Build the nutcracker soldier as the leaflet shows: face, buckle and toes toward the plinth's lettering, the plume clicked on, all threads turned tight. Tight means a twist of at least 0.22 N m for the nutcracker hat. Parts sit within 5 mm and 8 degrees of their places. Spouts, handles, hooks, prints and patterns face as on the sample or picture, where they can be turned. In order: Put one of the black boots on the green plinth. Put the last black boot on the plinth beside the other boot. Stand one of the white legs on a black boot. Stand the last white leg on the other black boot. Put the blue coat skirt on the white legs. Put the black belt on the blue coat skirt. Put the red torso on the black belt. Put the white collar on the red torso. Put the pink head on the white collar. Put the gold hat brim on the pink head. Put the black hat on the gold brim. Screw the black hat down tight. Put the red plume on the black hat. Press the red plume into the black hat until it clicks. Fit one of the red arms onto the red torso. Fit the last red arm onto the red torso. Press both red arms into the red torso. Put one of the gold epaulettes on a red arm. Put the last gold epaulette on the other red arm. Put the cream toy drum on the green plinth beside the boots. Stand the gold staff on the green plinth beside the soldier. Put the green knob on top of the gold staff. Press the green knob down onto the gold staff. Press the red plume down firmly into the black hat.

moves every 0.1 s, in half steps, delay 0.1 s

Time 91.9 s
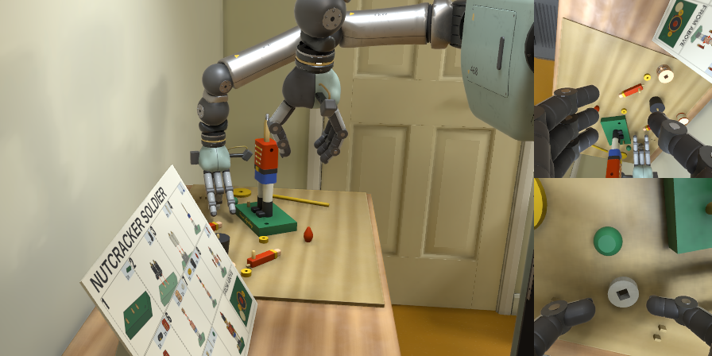C519 R468646620500600500529500404041t500468629i523600632m500526630r477599632e533542638 L516578505496597524401500483045t500533645i523470646m500470646r477470646e577494441

Rt500501500i500504496m500504501r500503497
R504496500t500499501i500504496r500504496
Ri500506495m500509503r500508493
Rr500507494
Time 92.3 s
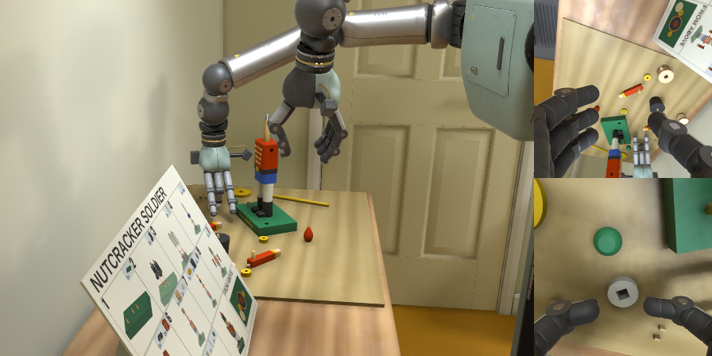C519 R468646620500600500529500404038t500471629i523601631m500526630r477597634e533541638 L516578505496597524401500483045t500533645i523470646m500470646r477470646e577494441

Rr500504496
Rr500503497
R504502501r500501499
R504506501500496500500
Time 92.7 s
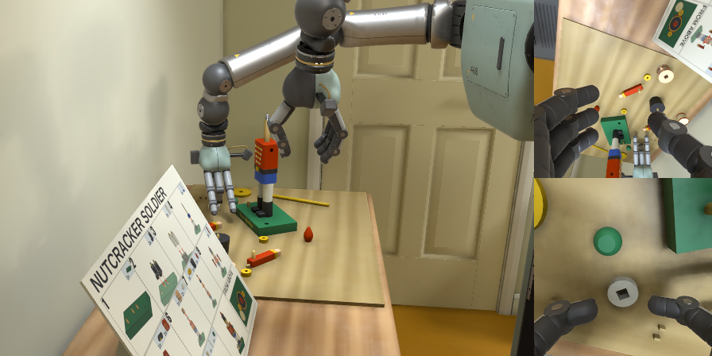C519 R468646620500600500529500404041t500470629i523603629m500528630r477602630e533541638 L516578505496597524401500483045t500533645i523470646m500470646r477470646e577494441

R504514500500494500500t500502500m500499500
R504520500t500504499i500498501m500496499r500497502
R504520501t500504500i500499500m500497500r500499500
R504512501t500506500i500500499m500494500r500501500
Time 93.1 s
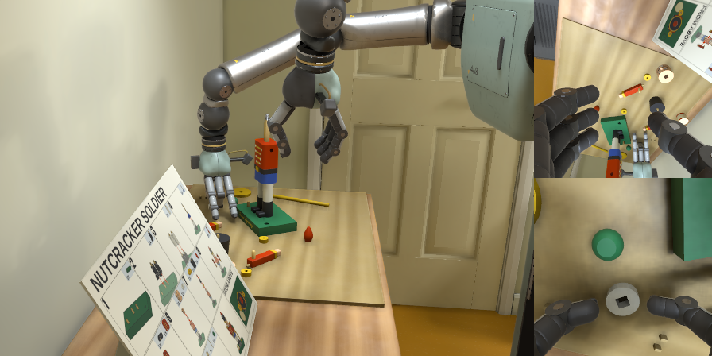C519 R468649620501600500531500405038t500471629i523601630m500527630r477601630e533543637 L516578505496597524401500483045t500533645i523470646m500470646r477470646e577494441

R503504499t500509501m500493501
Rt500510500m500490500
Rt500509500i500501500m500495500
Rt500497499m500498499
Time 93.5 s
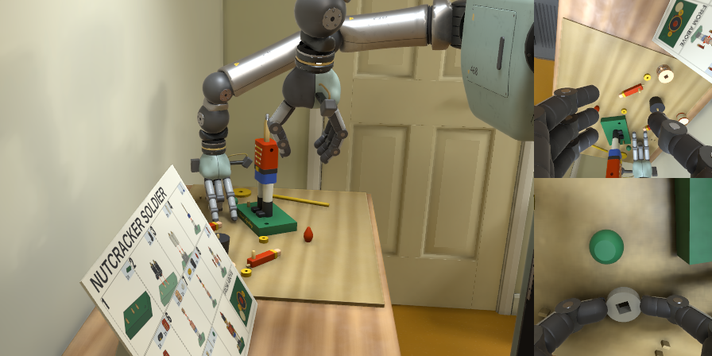C519 R468651620501600500531500405025t500478630i523602629m500521631r477603629e533545636 L516578505496597524401500483045t500533645i523470646m500470646r477470646e577494441

Rt500498498i500499502m500495497r500497503
Rt500499497i500494505m500491495r500494505
Ri500493506m500493497r500494505
Rt500505498i500491507m500493498r500494505
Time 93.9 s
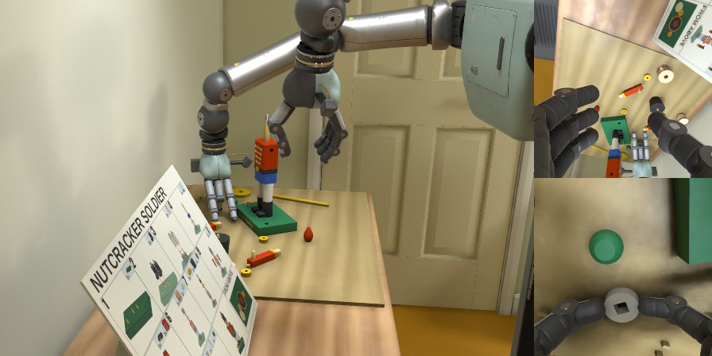C519 R468651620501600500531500405026t500476629i523599632m500519629r477599632e533545636 L516578505496597524401500483045t500533645i523470646m500470646r477470646e577494441

R504498501i500493505r500494505
R503496503i500493505r500494505
R503490503r500493505
R503474503502496501500r500493504
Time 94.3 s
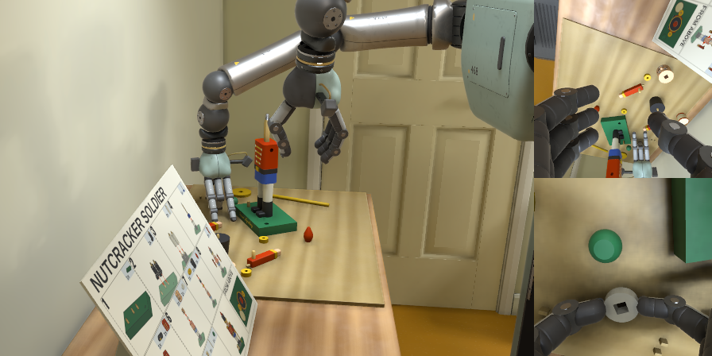C519 R468650620501600499531499405025t500477629i523592638m500519630r477594637e533544636 L516578505496597524401500483045t500533645i523470646m500470646r477470646e577494441

R504450501501490503500r500494504
R504426501501482503500i500501499r500494504
R506410502502476501500r500493504
R504400500500470500500r500496502e502432505
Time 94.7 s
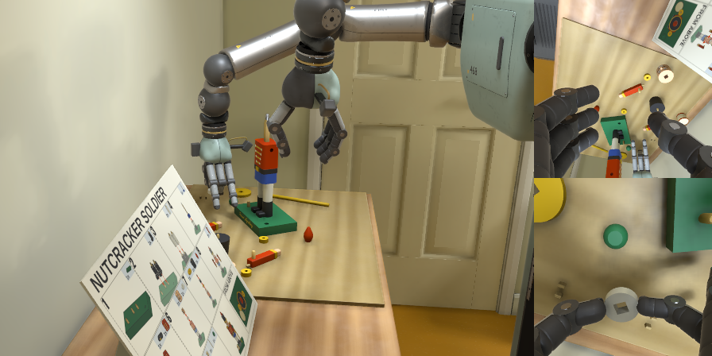C519 R468635621500600500543500410025t500477629i523585643m500519630r477585642e534534642 L516578505496597524401500483045t500533645i523470646m500470646r477470646e577494441

R503396499500464500500 Le495504502
R504396501501462498500r500499500
R506398500501462498500r500498501
R503392499500460500500
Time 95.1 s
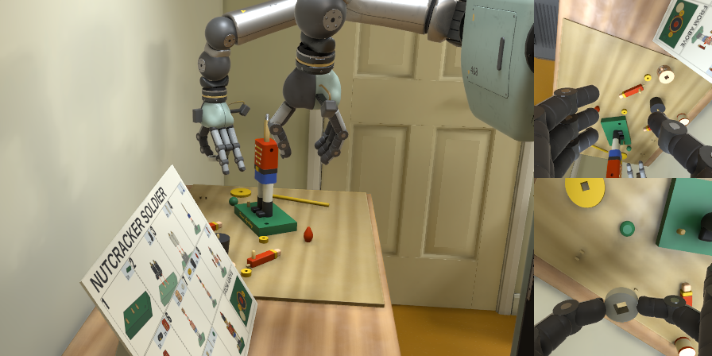C519 R468616621500600500564500423025t500477629i523584643m500519630r477582643e535523644 L516578505496597524401500483045t500533645i523470646m500470646r477470646e577495441

R504398501500462500500r500497501e506438479
R504394500503462499500
R505392498502460501500
R511400494500462500500r500498501e515440474
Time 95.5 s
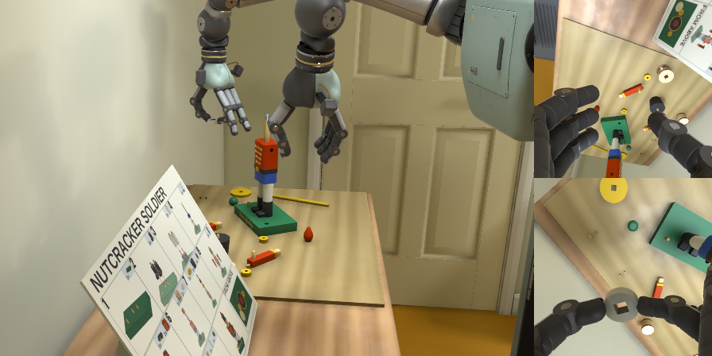C519 R468593620500600501583501445025t500477629i523584643m500519630r477579645e538508643 L516578505496597524401500483045t500533645i523470646m500470646r477470646e577494441

R522408487501462498500e521434474
R539428479501462498500
R556458469500464500500
R568484459500464500500
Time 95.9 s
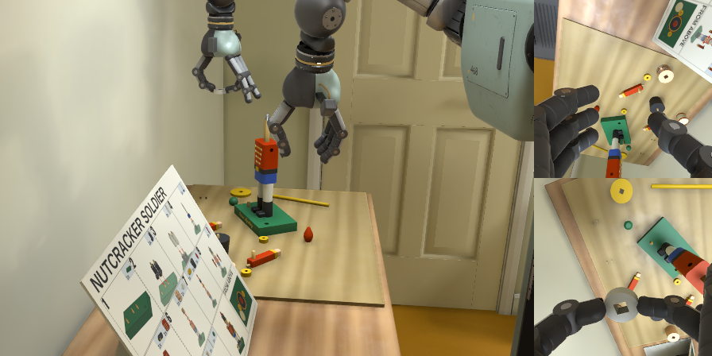C519 R474576617500600501596500471025t500477629i523584643m500519630r477577645e544494641 L516578505496597524401500483045t500533645i523470646m500470646r477470646e577494441

R578508452500462500500
R580522450501462498500
R573528454501468498500
R562526458500472500500
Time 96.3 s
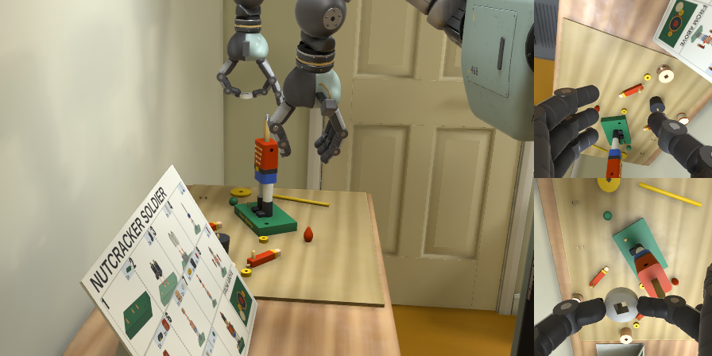C519 R490578606500600501600500499025t500477629i523584643m500519630r477577645e549490649 L516578505496597524401500483045t500533645i523470646m500470646r477470646e577494441

R552520467500476500500e503498503
R537514478498484499500
R522508487498492499500
R511504494500496500500
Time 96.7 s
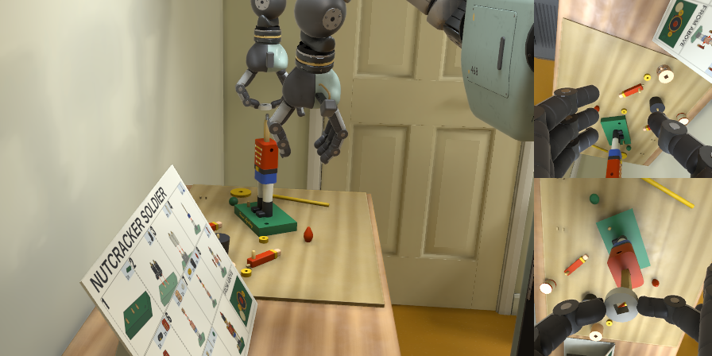C519 R499582600499600501599501513025t500477629i523584643m500519630r477577645e550490651 L516578505496597524401500483045t500533645i523470646m500470646r477470646e577494441

hold
R502498501
hold
hold
R504500501499500502500
